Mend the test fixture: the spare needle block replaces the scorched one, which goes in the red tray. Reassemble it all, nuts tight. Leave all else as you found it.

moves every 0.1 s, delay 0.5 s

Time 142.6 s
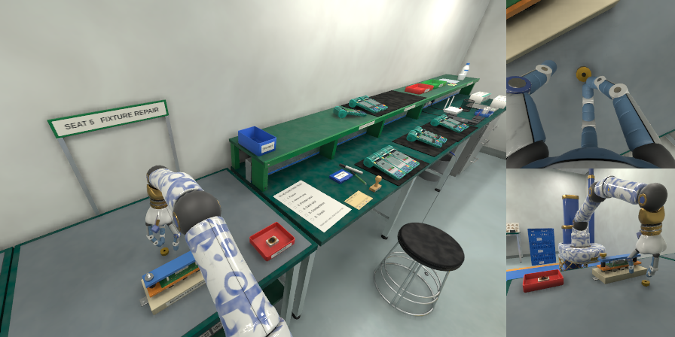C533 R416673385491598481404496527034t500437647i506498647m495498647e468589334

hold
R501501501500490500500t500510500i515514500m486514500
R501502501501479500500t500516500i520516500m480516500
R501502500501475500500t500516500
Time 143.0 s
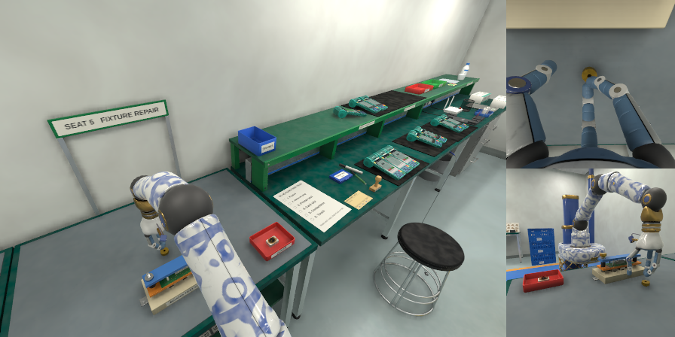C533 R418674383500600500400500490034t500437647i506498647m495498647e467579327

R500503500500475500500t500512499m487508500
R500505500500476500500t500511500
R500507501500479500500t500512500i501501500m499502500
R500508500500487500500t500512500i500501500m500501500
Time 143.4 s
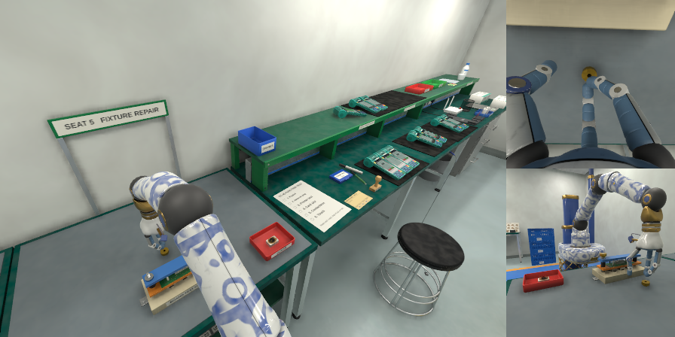C533 R418674383500600500401500484033t500439647i506500646m494499647e467579327

R501510500t500505500i499500500m501500500
R501511500t500502499i494497498m505497498
R500511500t500502500i499500500m500499500
R500510500t500501500i499500500m501499500
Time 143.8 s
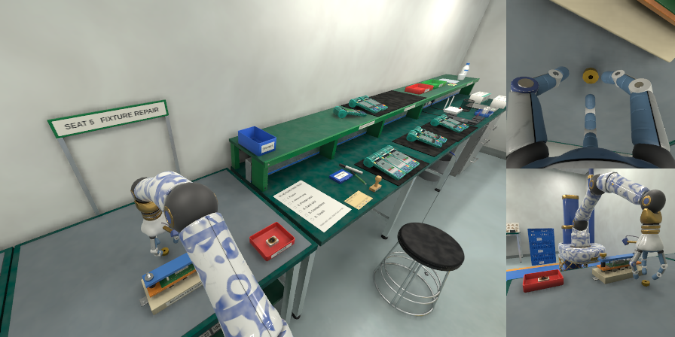C533 R418676383500600500414500449050t500457646i525513647m475513647e469580329

R500508500t500505499i497498499m504498499
Rt500501500i502501500m498501500
R500501500t500501500i500500499m500501500
Rt500501501i503502501m496502501
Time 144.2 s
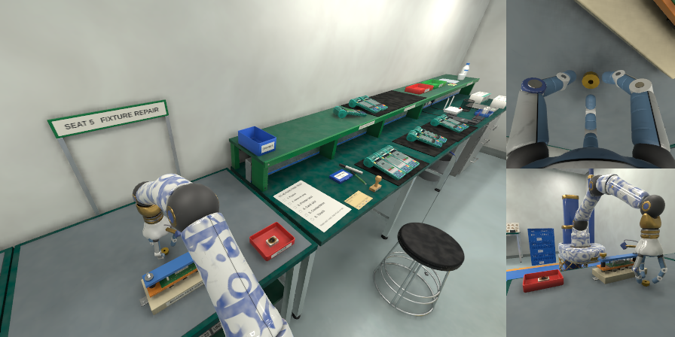C533 R418680384500600500421500439043t500467646i524514647m476514646e469582330

R500500500
Ri499500501m501499501
Rt500506500i494496500m507496500
Rt500512500i494496500m509495500
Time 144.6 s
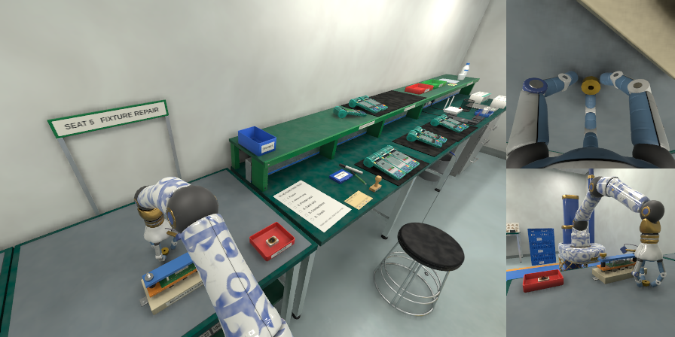C533 R418683384500600500420500440036t500470646i521512646m479512646e469584331

Rm505497500
R500500500t500505500i495498500m504498500
Rt500502498i495498498m504498498
Rt500506497i490494495m510494495
Rt500511495i485491492m516491492
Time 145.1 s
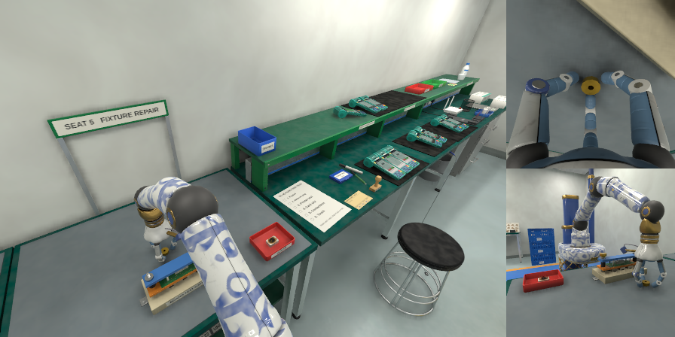C533 R418684384500600500420500440037t500472647i522513647m477513647e468584331

R500499500t500511495i485492492m516491492
R500496500
R500491500500499499500
R500483499500492499500
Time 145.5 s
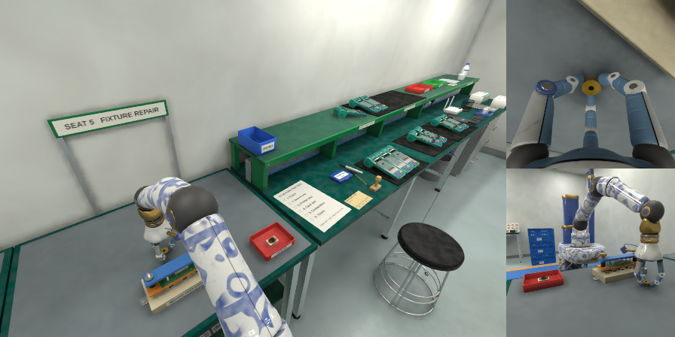C533 R418683384500600500420500440026t500480647i518511647m482511647e468584331

R500475498500483500500m515491492
R501465496500474500500
R501459492500468500500
R503456485500464500500
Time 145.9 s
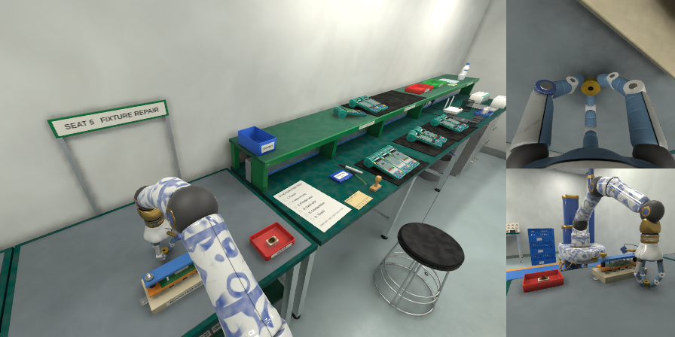C533 R418683384500600500420500440023t500481646i517509646m483510646e469583331

R504458476500462500500
R505468465500462499500
R506481457500462499500
R507492453500462499500i485494493
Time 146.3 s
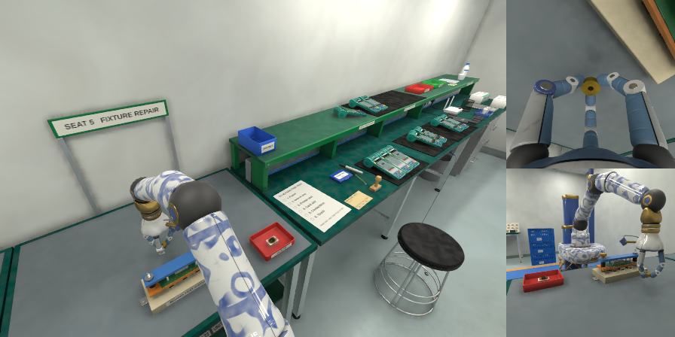C533 R418673383500600500437500423023t500481646i517509646m483510646e471579329

R506499453499463499500
R505502459499468499500
R505502467499475500500
R504501476499482500500
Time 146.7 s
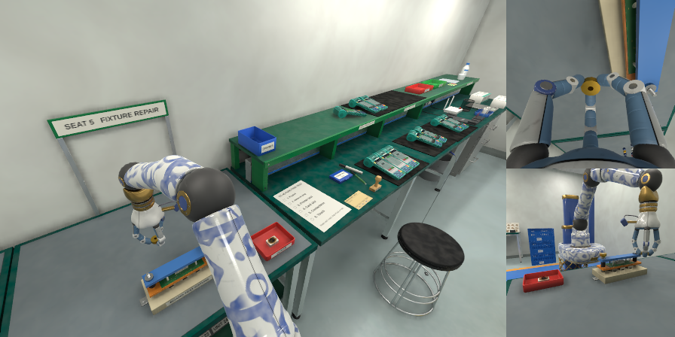C533 R419656373500600501487500401023t500481646i517509646m483510646e479567323

R503501484500488500500
R501500492
R501500497499499500500
hold
